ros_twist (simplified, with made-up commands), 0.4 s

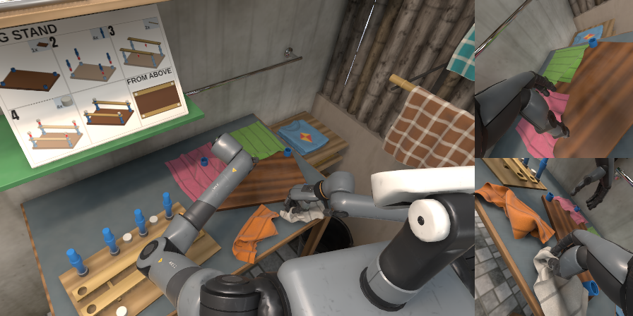R 486 -116 831, 0 0 -100, 67 74 1, 0, tips 21 50 118, 25 65 125, 6 46 124, -13 48 121. L 651 81 914, 1 0 -100, -95 30 -1, 80, tips 16 2 124, 28 -94 125, 6 -95 124, -17 -95 121. Base. Camera -78 283 1730, 67 -20 -71, -22 -97 7

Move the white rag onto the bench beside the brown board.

right_twist: {linear: {x: 0.000, y: 0.000, z: -0.001}, angular: {x: -0.02, y: 0.01, z: 0.00}}
right_gripper: {position: 0.024}
right_thumb: {thumb_x: -0.008, thumb_y: -0.097, thumb_z: 0.028}
right_index: {index_x: 0.004, index_y: 0.064, index_z: 0.015}
right_middle: {middle_x: 0.000, middle_y: 0.083, middle_z: 0.017}
right_ring: {ring_x: -0.006, ring_y: 0.066, ring_z: 0.002}
left_twist: {linear: {x: 0.000, y: 0.000, z: 0.000}, angular: {x: 0.00, y: 0.00, z: 0.00}}
left_gripper: {position: 0.080}
left_thumb: {thumb_x: 0.000, thumb_y: 0.000, thumb_z: 0.000}
left_index: {index_x: 0.000, index_y: 0.000, index_z: 0.000}
left_middle: {middle_x: 0.000, middle_y: 0.000, middle_z: 0.000}
left_ring: {ring_x: 0.000, ring_y: 0.000, ring_z: 0.000}
cmd_vel: {linear: {x: 0.000, y: 0.000}, angular: {z: 0.000}}
